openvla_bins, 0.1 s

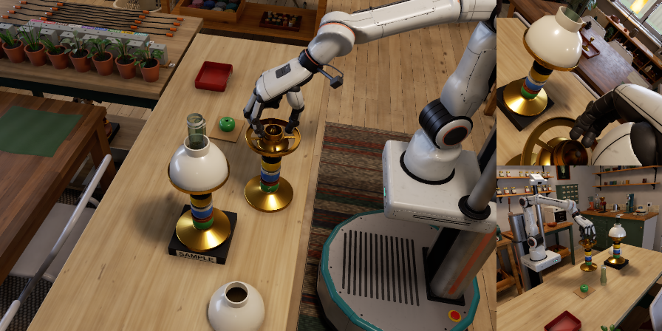R 71 -100 1212, -1 71 71, -100 4 -5, 53, tips 21 29 177, 34 104 178, 8 104 178, -14 57 94, -30 55 85. Base. Camera 1052, 2 -71 -71

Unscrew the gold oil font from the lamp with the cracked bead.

128 128 128 128 143 144 101 128 128 128 128 128 128 128 128 128 128 128 128 128 128 128 128 128 128
